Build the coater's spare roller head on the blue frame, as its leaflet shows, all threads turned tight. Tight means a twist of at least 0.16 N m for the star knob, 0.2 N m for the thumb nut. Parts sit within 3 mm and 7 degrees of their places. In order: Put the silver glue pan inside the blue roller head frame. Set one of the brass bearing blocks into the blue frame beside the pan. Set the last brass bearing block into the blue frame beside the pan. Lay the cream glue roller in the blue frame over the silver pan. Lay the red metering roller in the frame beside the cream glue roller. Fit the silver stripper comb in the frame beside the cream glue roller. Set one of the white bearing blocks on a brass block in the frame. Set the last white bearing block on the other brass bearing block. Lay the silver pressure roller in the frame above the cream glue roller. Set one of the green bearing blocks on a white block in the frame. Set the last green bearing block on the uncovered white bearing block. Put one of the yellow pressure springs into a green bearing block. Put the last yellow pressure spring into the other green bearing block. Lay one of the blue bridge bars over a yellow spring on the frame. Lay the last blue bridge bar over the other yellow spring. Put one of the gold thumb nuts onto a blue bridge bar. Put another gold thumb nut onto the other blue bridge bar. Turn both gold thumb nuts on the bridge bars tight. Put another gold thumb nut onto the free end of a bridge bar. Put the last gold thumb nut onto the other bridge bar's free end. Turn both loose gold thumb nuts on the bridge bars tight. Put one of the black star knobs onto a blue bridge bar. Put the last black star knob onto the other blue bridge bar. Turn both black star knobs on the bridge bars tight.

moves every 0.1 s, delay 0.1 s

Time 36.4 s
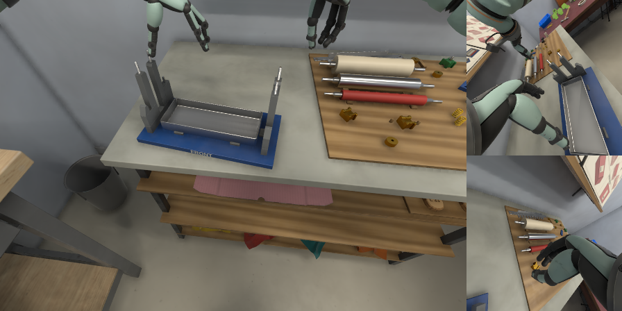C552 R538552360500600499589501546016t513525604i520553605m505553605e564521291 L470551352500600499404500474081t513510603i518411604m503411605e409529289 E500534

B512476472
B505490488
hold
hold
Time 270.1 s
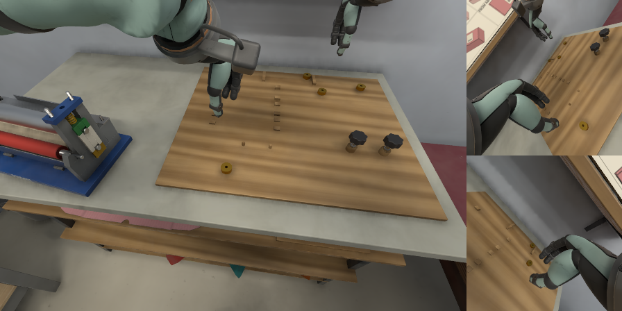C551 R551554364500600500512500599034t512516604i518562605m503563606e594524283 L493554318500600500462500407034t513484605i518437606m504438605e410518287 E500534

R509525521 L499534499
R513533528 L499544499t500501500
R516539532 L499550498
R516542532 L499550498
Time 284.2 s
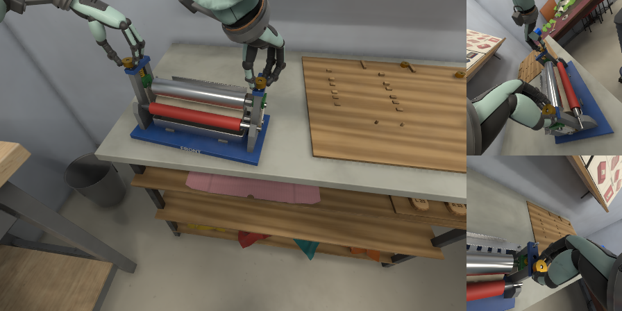C551 R509560341498600501584501554018t511523604i518553605m503553604e551503285 L441559359504600499400504496019t513476605i518444606m503444605e410538292 E500534

hold
hold
R500499499500498500500t502507499i500497499 L501500498500498501500t499499500i500501500
R500499499500495501500t500499500i500499500m500499500 L501499498500494501500t500499500i500499500
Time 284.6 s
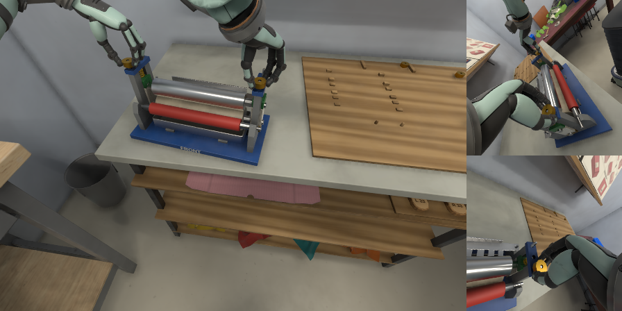C551 R509560341498600501587501550018t511523604i518553605m503553604e549503284 L441559359503600498400503500019t514477605i518445606m503445605e413538294 E500534

R500499500499486501500i500501500m500501500 L500498498500486500500t500501500m500499500e484514495
R500498499499475500500t500498500i500502500m500502500 L500498498500475500500t500502500i500498500m500498500
R500498498499463500500t500498500i500503500m500503500 L501497498500463500500t500503500i500497500m500497500
R500497498499453501500t500498500i500503500m500503500 L501496498500453500500t500504500i500497500m500497500
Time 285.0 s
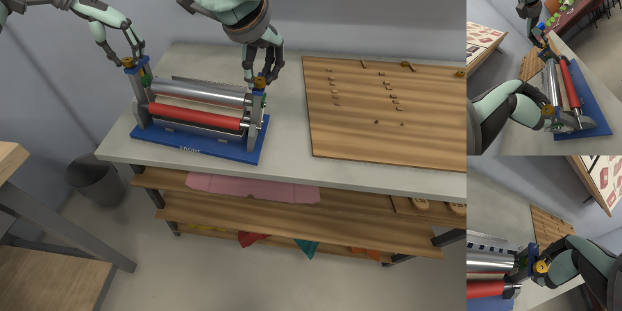C551 R509559341499600501574501567021t511521604i518555605m503554605e555504285 L441559358503600498402502478022t513478605i518444606m503443605e405542290 E500534

R501496497499449501500t500498500i500503500m500503500 L502495498501449500500t500504500i500495500m500495500
R502497497500448501500i500503500m500504500 L502496498501449499500m500497500
R502498498500448501500t501499500i500503500 L502497499501449499500i500498499
R501499499499449501500m500503501 L502498500500449499500
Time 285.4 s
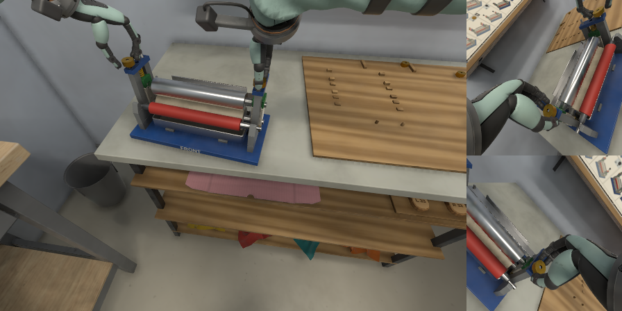C551 R508558340499600499509501600027t511519604i518558605m503558605e576514287 L441558358502600501443502418030t513482605i518439606m503439605e391542281 E500534

R501499499499449501500 L501498500500449499500
R501499499500448501500t501499501 L501499500500448500500i500501500
R501500499500448501500 L501499499500448500500
R501500499499448501500 L501499499500448500500
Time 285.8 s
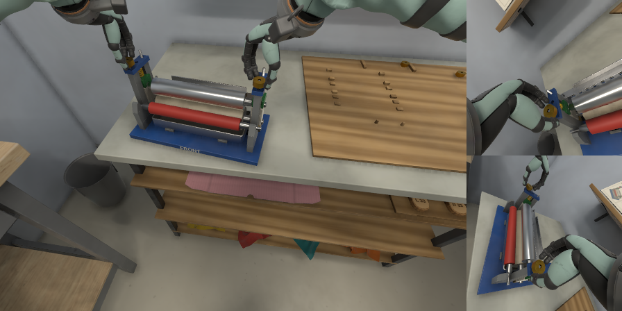C551 R508558340501600498436502577030t512518604i518560605m503561605e587528288 L441558359502600503518502402031t513482605i518439605m503439605e394533282 E500534

R500500499499448500500i500501501 L501499500500448500500
R500501499500450500500 L500500500499450500500
R500501498501458501500 L499499499499458501500
R500500498501469501500 L500498498500469501500
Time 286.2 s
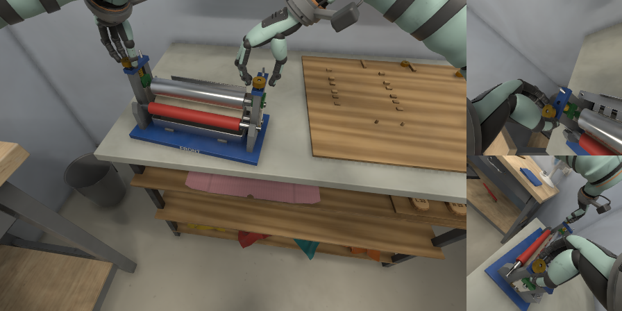C551 R509559340502600498400502509031t513517605i518561606m503561605e580538293 L441559359500600503582502443031t513482605i518439605m503439605e410523288 E500534

R500499498500483500500 L501497497501483500500
hold
hold
hold
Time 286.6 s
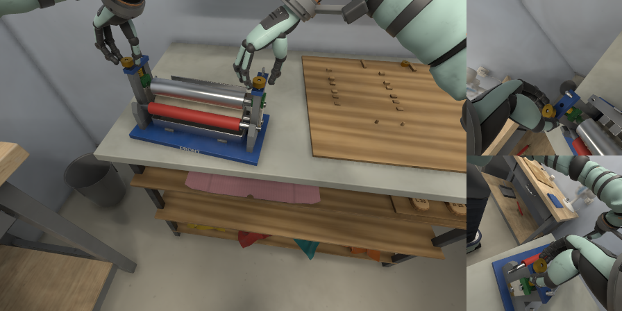C551 R509559340501600498402501479031t513517605i518561606m503561605e574539295 L441558359499600503595502469031t513482605i518439605m503439605e418519290 E500534

R500499499500501500500t500504500i500495500m501497500 L500499499t500495499i500502500m500502500
R500499499500503500500t500506500i500493500m501494500 L500499499500502500500t500493499i500508500m500508500
R500498498500506500500t500506500 L500499498500506500500i500510500m500510500
R500498498500509499500t500506500i500493500m500494500 L500499498500510500500i500504500m500505500
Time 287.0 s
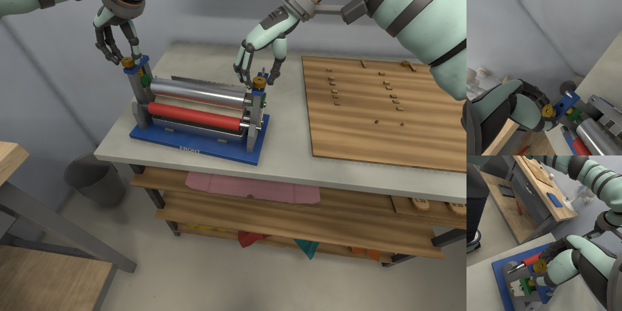C551 R509559340501600498402501481025t513520605i518558606m504559606e574539295 L441559359499600503595502468025t513479604i518442605m503441605e418520290 E500534

R500498499500518499500t500505500i500498500m500494500 L500498498500518500500t499502500i500499500m500502500
R501499499501529500500t500503499i500496499m500498499 L501498498500528500500t500496499i500503499
R501499499501539500500t501508497i499493497m500498498 L501499498500539500500t500491498i500507498m501502499
R501499499500546500500t501513495i499489496m500496497e522485488 L501499498500546500500t501487496i499510497m501504498
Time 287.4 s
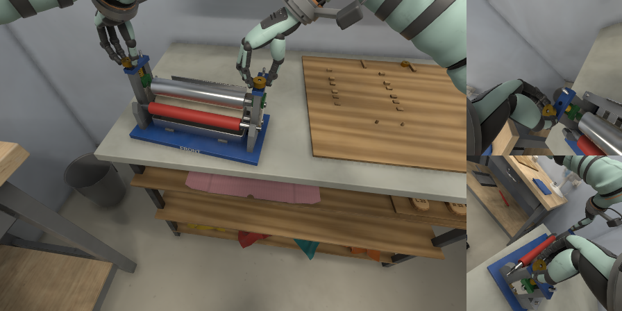C551 R509559340502600498400502509019t512523605i518556606m504555606e581538293 L441559359499600503582502443021t513478604i518444605m503446606e410523288 E500534

R500499499500550501500t502513496 L500498498500549500500
R500498499500550501500 L500498498500550500500t500489497i499509497m500506498
R501498500500550500500 L500498498500550499500
R501498500500550500500 L500498498500550499500
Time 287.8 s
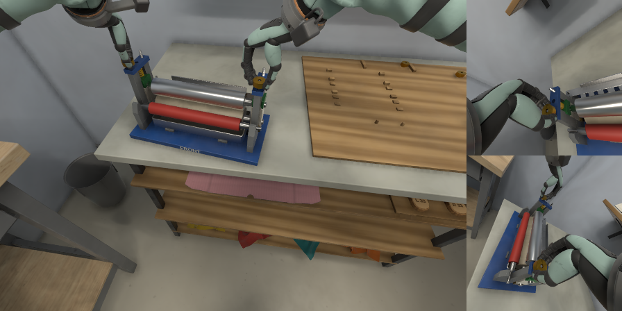C551 R508559340500600497432502573018t513524604i518554605m503555605e588529288 L441559359501600503523502403017t514475604i517446605m504446605e395533283 E500534

R500498499501550500500t501513496 L500498498500550500500t499489497m500505498
R500498499501550500500 L500498498500550500500
R501498500500550500500 L500498498500550499500
R501498500500550500500 L499498498499550499500
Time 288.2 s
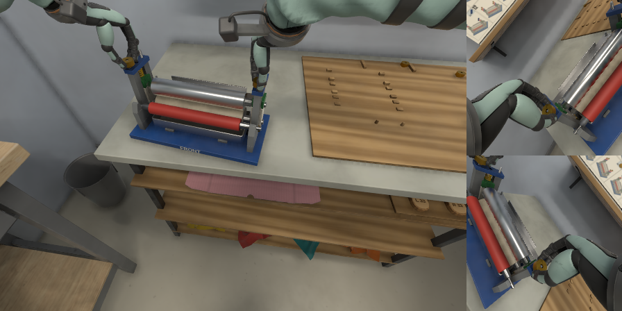C551 R508560340499600498501502600018t513524604i518554605m503554605e578515287 L441559359502600501449502414017t514475604i517446605m503446605e390541281 E500534

R501498500501550500500 L500498498499549499500
R501498499501549500500 L501498498500548500500
R501497499501540500500 L501498498500541500500
R501497499500529500500 L501498498500530500500
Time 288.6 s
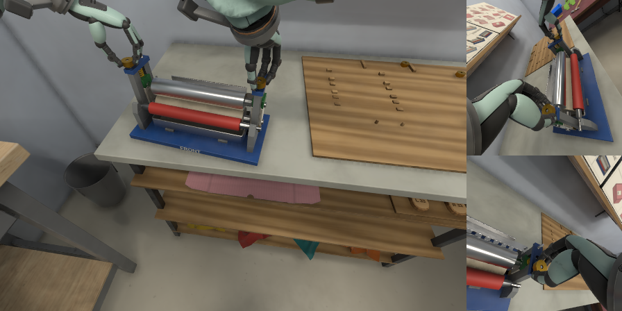C551 R509560340498600500570502572018t512523604i518553605m503554605e557504285 L441559358503600499404503471017t514475604i517445605m503446605e402543289 E500534

R501497499500516500500 L501498498500516501500
L501498497500505501500t498490497i500510497
L501498497
R500498499500500500500
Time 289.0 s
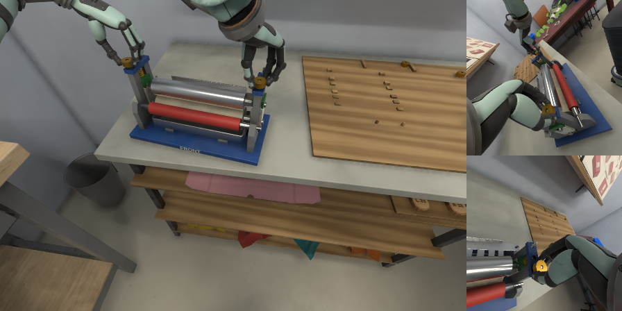C551 R509559340498600501587501550018t511523604i518553605m503554605e548502284 L441559358503600498400503500017t514475604i518445605m503446605e413538293 E500534

Rt504514496i500492498m500497499
Rt503511497i500494498 Lt498493498i499507498m501504498
R501498499500498501500t501504500i500498500m500499500 L501498497500498500500t499497499i500502499m500501499
R501498499500494501500t500499500i500501500m500501500 L501498497500495500500t500501500i500499500m500499500
